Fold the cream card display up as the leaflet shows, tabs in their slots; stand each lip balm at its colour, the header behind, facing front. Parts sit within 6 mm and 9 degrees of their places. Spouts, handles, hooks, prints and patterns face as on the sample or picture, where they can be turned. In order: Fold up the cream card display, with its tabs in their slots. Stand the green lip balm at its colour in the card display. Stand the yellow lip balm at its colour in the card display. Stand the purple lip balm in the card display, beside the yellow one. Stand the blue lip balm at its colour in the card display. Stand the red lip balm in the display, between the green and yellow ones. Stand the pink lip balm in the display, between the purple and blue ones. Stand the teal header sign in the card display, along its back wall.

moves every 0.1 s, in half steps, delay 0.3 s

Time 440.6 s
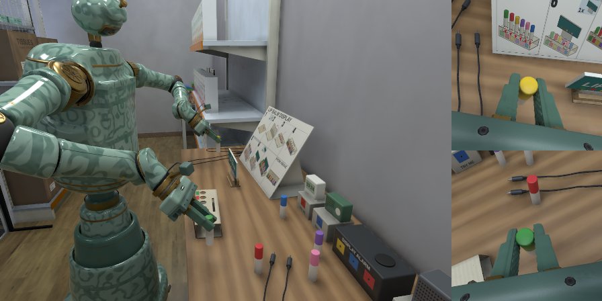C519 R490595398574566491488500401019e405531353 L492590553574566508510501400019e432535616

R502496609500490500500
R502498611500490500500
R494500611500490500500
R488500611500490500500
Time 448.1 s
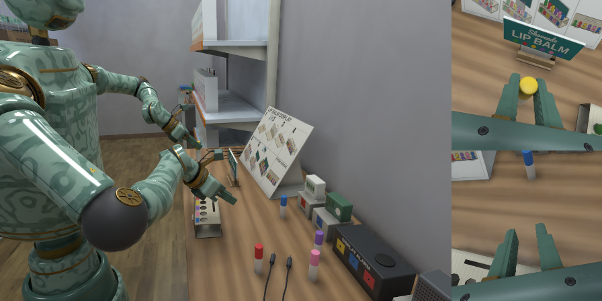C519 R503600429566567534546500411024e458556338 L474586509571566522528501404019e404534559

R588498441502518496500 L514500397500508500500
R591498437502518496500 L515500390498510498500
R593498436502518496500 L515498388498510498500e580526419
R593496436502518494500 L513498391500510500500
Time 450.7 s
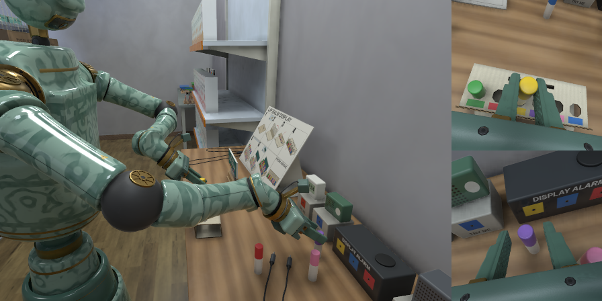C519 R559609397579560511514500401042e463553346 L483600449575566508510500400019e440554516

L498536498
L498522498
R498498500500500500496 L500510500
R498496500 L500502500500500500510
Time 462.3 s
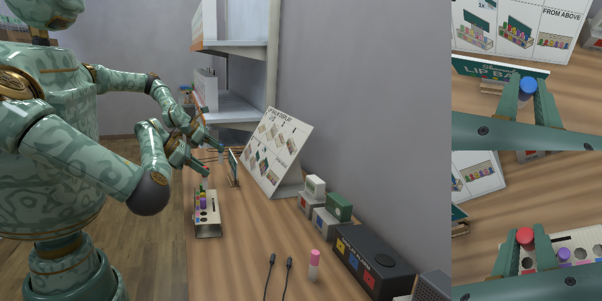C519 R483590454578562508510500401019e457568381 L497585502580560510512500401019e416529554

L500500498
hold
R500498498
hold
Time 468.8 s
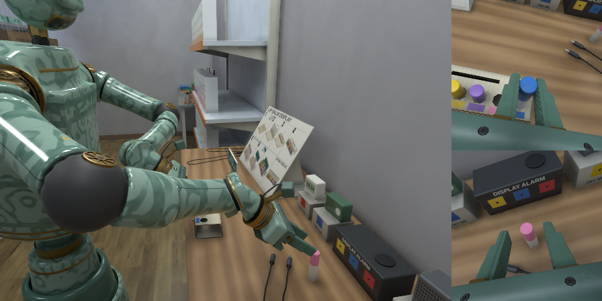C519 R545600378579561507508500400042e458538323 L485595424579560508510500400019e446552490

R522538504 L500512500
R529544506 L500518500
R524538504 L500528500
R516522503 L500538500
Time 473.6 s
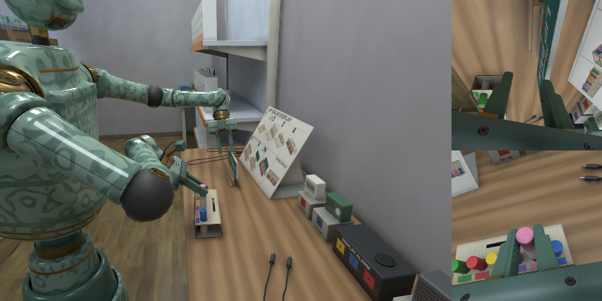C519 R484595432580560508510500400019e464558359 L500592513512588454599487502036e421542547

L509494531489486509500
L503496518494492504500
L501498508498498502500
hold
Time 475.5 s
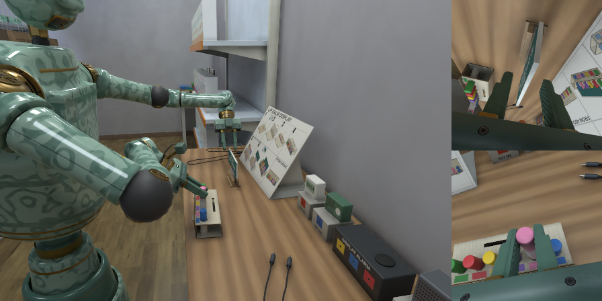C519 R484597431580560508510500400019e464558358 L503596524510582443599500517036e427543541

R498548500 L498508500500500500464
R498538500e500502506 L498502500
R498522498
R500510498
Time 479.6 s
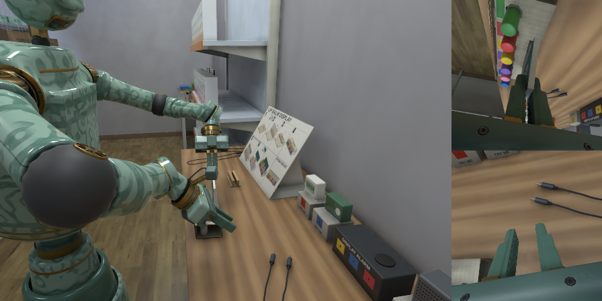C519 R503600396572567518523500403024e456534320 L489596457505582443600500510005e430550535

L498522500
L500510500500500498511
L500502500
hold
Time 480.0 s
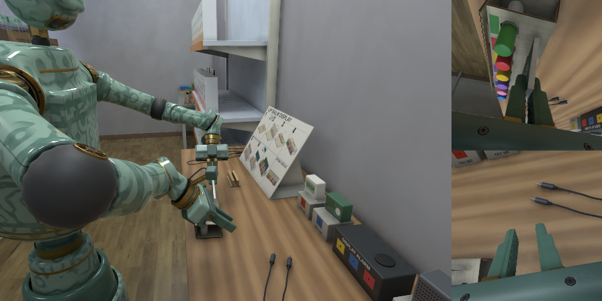C519 R503600396572567518523500403024e456534320 L488603457505582443600500510005e429554533

L498496500
L498490502
L499476508
L499460512
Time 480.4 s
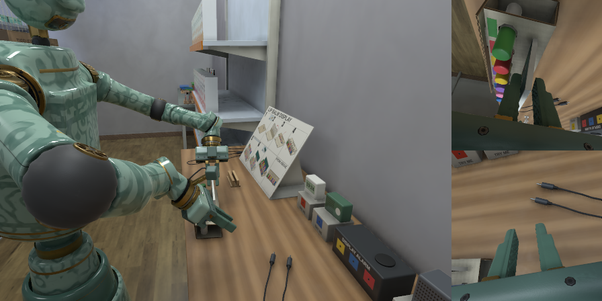C519 R503600396572567518523500403024e456534320 L488603457506582443600500510016e429554533

L499440512
L497428510
L499428508
L498438504
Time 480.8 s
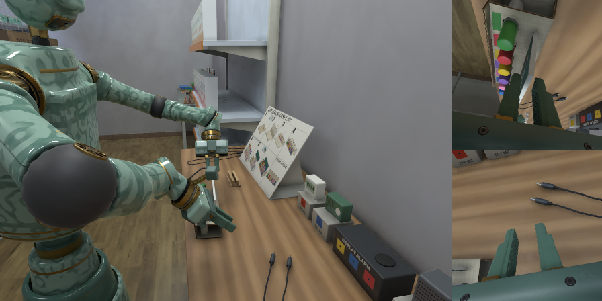C519 R503600396572567518523500403024e456534320 L488595459506582443600499510016e429550536

L500460502500500502500
L500482500
hold
hold
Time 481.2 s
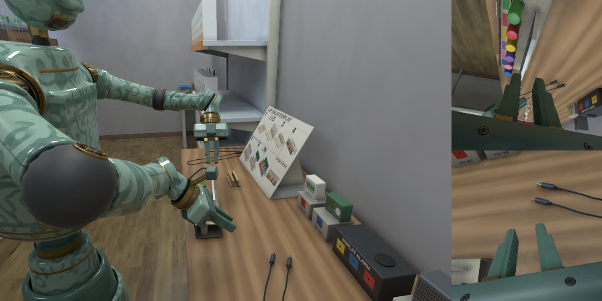C519 R503600396572567518523500403024e456534320 L488582460506582443600500510016e430544538

hold
hold
hold
hold
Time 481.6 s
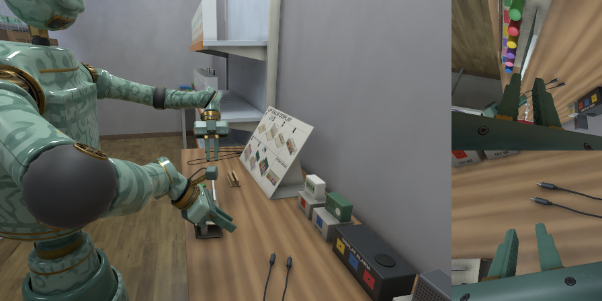C519 R503600396572567518523500403024e456534320 L488582460505582443600500510016e430543538

hold
hold
hold
hold
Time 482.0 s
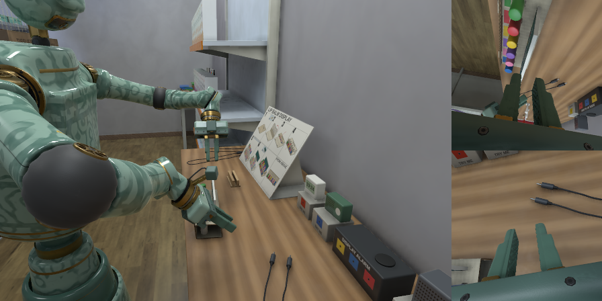C519 R503600396572567518523500403024e456534320 L488582460505582443600500510016e430543538

hold
hold
hold
hold
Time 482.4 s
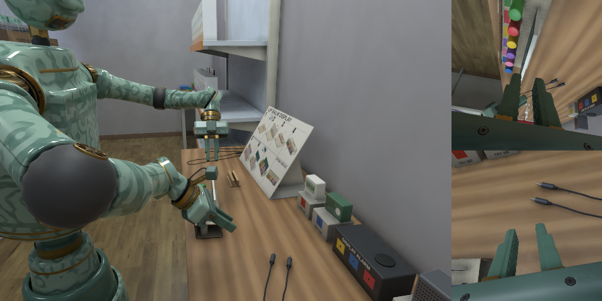C519 R503600396572567518523500403024e456534320 L488582460505582443600500510016e430543538

done
